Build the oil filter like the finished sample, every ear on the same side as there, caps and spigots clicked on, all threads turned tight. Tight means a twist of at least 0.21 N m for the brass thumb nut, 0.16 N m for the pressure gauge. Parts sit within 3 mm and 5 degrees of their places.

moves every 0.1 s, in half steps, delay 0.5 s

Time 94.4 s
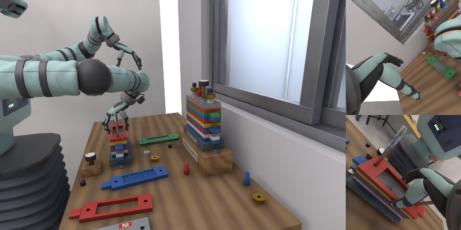C517 R440572443498600503404499472058t512503604i520574605m505574605e447514382 L448516486500600500404500474081t513510603i518411604m503410605e382493538

R499450496
R501420493500504500500
R504400484500512500500
R514406460500530500500
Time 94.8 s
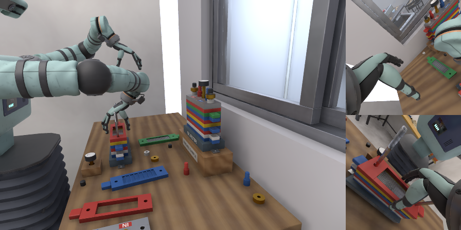C517 R440572443498600503404499472070t512497604i520580605m505581605e447514382 L448516486500600500404500474081t513510603i518411604m503410605e382493537

R527422436500550500500
R537444421499564501500
R540462415499568501500
R538470417499568501500
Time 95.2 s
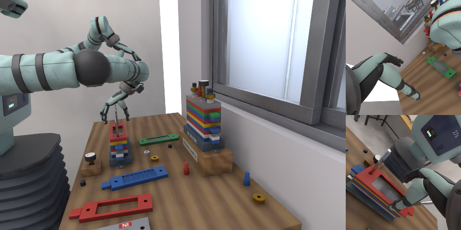C517 R441556442499600503403500476071t512497604i520581605m505581605e448505378 L448516487500600500404500474081t513510603i518411604m503410605e382493538

R538474419499568501500e480512393
R538492419499568501500
R537518421499568501500
R530556434499556501500
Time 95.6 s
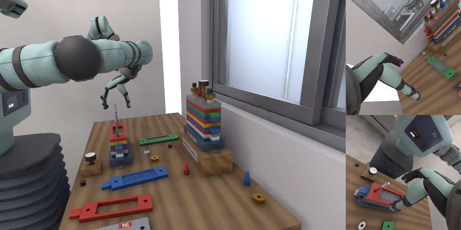C517 R449543426501600502402500521071t512497604i520581605m505581605e449503354 L448516486500600500404500474081t513510603i518411604m503410605e382493538

R524588448499544501500
R521602456499536501500
R520604460500534500500
R517602463499530499500
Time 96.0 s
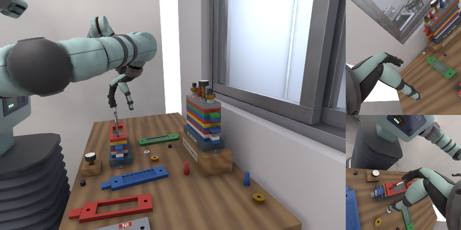C517 R458543408501600501426500567071t512497604i520581605m505581605e443506330 L448516486500600500404500474081t513510603i518411604m503410605e382493538

R513596467499526499500
R507576479500518500500
R504552490500510500500
R500526497
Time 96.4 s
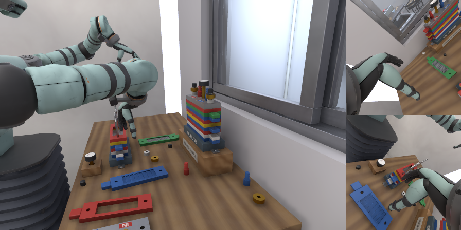C517 R463564398500600501449499586071t512497604i520581605m505581605e437516319 L449516486500600500404500474081t513510603i518411604m503410605e382493538

R497506500
hold
hold
hold
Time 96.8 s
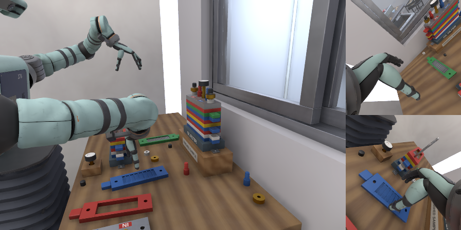C517 R466582393500600500462500593071t512497604i520581605m505581605e434523316 L448516486500600500404500474081t513510603i518411604m503410605e382493538

hold
R499496501
R499496504
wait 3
R497512500
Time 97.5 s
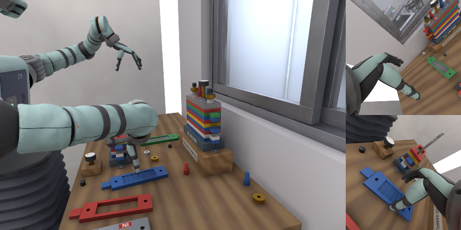C517 R465583393500600500462500593071t512497604i520581605m505581605e434524316 L448516486500600500404500474081t513510603i518411604m503410605e382493537

R497528500
R499534499
R500532500
R499528501
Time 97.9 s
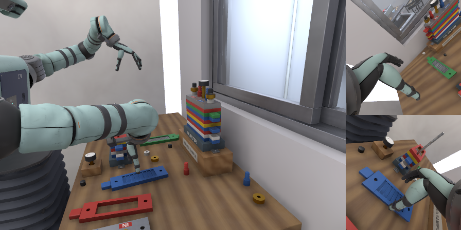C517 R466583393500600500462500593071t512497604i520581605m505581605e434524316 L448516486500600500404500474081t513510603i518411604m503410605e382493537

R497522500
R497512500
hold
hold
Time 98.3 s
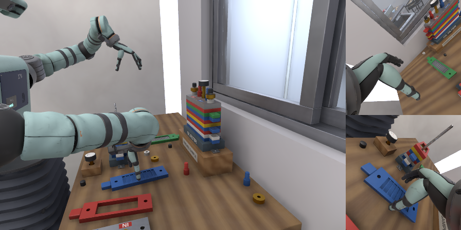C517 R466590393500600500462500593071t512497604i520581605m505581605e434528317 L448516486500600500404500474081t513510603i518411604m503410605e382493537

hold
hold
R497498500t500506500i500495500m500494500
Rt500511500i500489500m500489500
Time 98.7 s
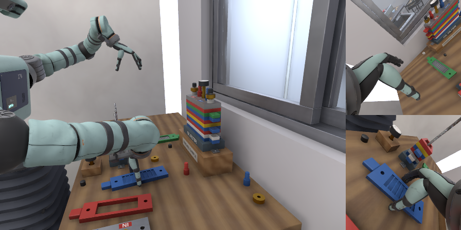C517 R466594393500600500462500593071t512497604i520581605m505581605e434530318 L448516486500600500404500474081t513510603i518411604m503410605e382493537

Rt501513501i499494501m500494500
Rt501500500i499500500m500499500
Rt501510500i499495500m500495500
Rt502531494i499483498m500483497
Rt504549482i499473495m499474492
Rt505552479i498472494m499473491
R499494501t504547483i498475496m499476493
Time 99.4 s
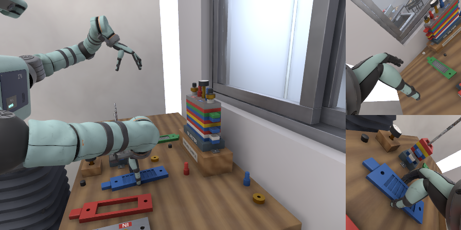C517 R466594393500600500462500593055t513506605i520574606m505574605e434530318 L448516486500600500404500474081t513510603i518411604m503410605e382493537

R499488501t503540488i499479497m499480495
R497472500t502533492i499483498m500484496
R494452503500498500500t501525496i499488499m500488498
R490424513500488500500t500516498i500492500m500492499
R486402523500478500500t499509499i500496500m500495499
R480394537500468500500t499506500i500497500m500497500
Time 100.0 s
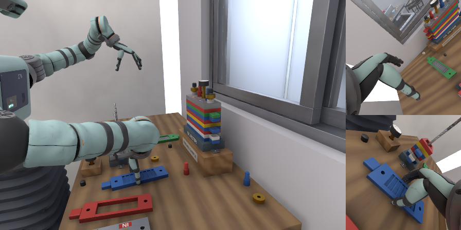C517 R466594393500600500462500593051t513508605i519572606m505572605e434529318 L448516486500600500404500474081t513510603i518411604m503410605e382493537

R475396545500460500500t500505500i500498500
R472396548500456500500t501513499i500495500m500493499
R470396549500454500500t502525496i499489499m499487497
R470398549500452500500t503539490i499481498m499480495
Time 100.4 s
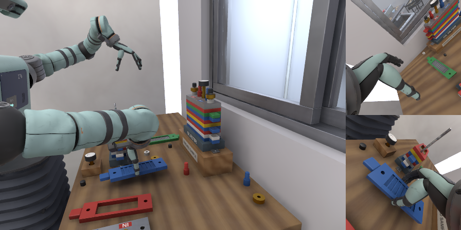C517 R465581395500600500457500590053t513507605i520572606m505572605e435522318 L448516486500600500404500474081t513510603i518411604m503410605e382493537

R470402552500452500500i499481498
R466416559499444501500t503536491i499480498
R462436566499438501500t502531493i499483498m500483496
R459462572500434500500t501523496i499487499m500487498
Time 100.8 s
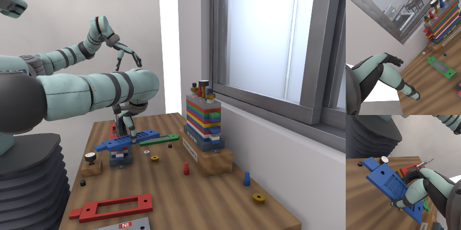C517 R460559405501600500432500573053t512507605i520573606m506573605e442512328 L449516486500600500404500474081t513510603i518411604m503410605e382493537

R459486572501434499500t501517498i499491499m500490499
R462500569501434499500t501513499i499493500m500492499
R463506562501438499500t501510500i499495500m500494500
R472518545500456500500t501508500i500496500m500495500
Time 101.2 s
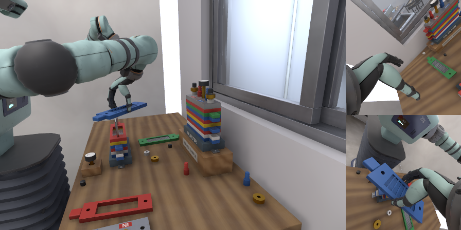C517 R453540417500600500408500539051t512508605i520572606m505572605e448502347 L448516486500600500404500474081t513510603i518411604m503410605e382493537

R484526524500476500500t501510500
R493518507501490499500t501519498i499492499m499490498
Rt502530495i499486499m499485497
Rt502534493i499484498m499483496
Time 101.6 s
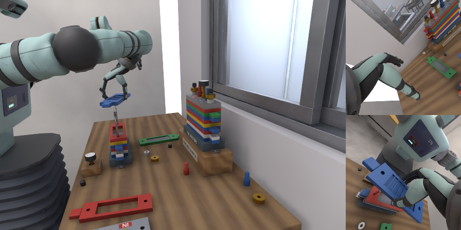C517 R445538433500600500400500490053t512506604i520572605m506572605e448496371 L448516486500600500404500474081t513510603i518411604m503410605e382493537

Rt502532494
Rt502528495i499486499m500486497
Rt502525496i499488499m500487497
Rt501522497i499490500m500489498
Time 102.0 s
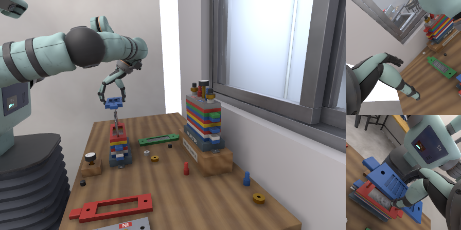C517 R442542438500600500404500473053t513506605i520572605m505572605e447496377 L448516487500600500404500474081t513510603i518411604m503410605e382493537

Rt501519498i499491500m500490498
Rt501517499i499492500m500491499
Rt501517498
Rt501520498i500491499m500490498
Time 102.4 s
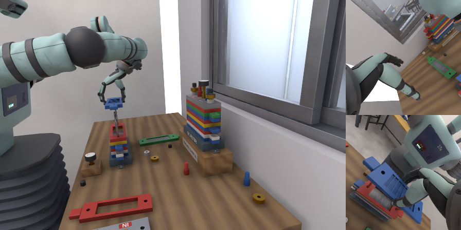C517 R442542438500600500404500474052t513507605i520571605m506571605e447496377 L448516486500600500404500474081t513510603i518411604m503410605e382493538

Rt501525496i499488499m499487497
R497498497
R497498494t501524496
Rt501523497i500489499m500488498
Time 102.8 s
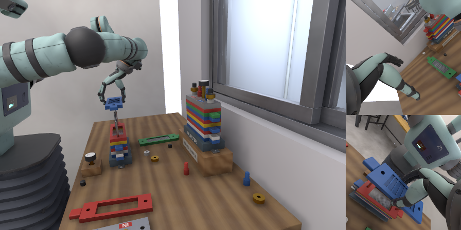C517 R442542438500600500404500474053t513506605i520572606m506572605e447496377 L448516486500600500404500474081t513510603i518411604m503410605e382493538

Rt501522497i500490499m500489498
Rt501520498i500491500m500490498
Rt501518498i499492500m500491498
R497500497501500501500t500516499m500492499
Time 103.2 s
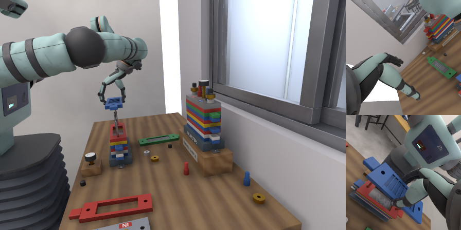C517 R442542438500600500404500474052t513507605i519572605m505571605e447497376 L448516486500600500404500474081t513510603i518411604m503410605e382493537

R497504497504498501500t500517499m500491499
R499506496506496503500t501519498m500490498
R499504496504498501500t501523497i500489499m500488498
R497504497t502527496i499488499m500487497
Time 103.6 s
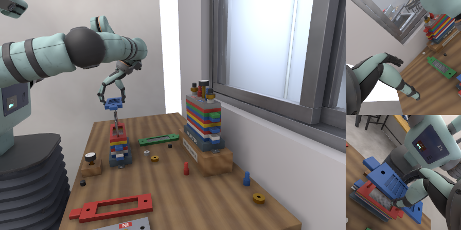C517 R442542438500600500404500474052t513506604i520572605m505572605e447497376 L448516486500600500404500474081t513510603i518411604m503410605e382493537

R497506497i499487499
R497506497t502526496i499488499
R497506497t501525496i499489499
R497506497t501524497m499488498
